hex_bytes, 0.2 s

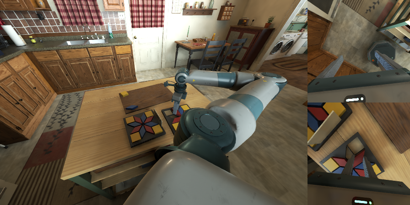R 152 507 501, 0 100 0, 45 0 89, 33. L -507 288 -288, 0 100 0, 52 0 85, 128. Base. Head -59 41. Camera 546, 0 66 76, 100 0 0

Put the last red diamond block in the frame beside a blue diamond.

80080682C800800800CEF800800800800800800000800800800800800
